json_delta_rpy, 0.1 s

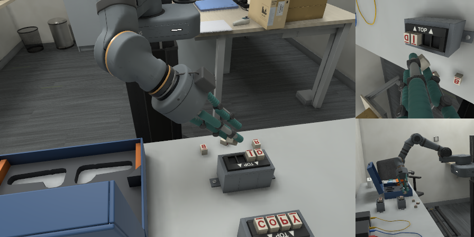R 606 174 115, -3 70 -71, 67 -51 -53, 26. Camera 1015 14 490, -79 7 -61, 13 99 -5

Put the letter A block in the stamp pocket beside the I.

{"arm": {"position": {"x": 6.3, "y": 0.5, "z": 2.5}, "rotation": {"roll": 4.2, "pitch": 5.7, "yaw": -3.8}, "grip": 0.00}}
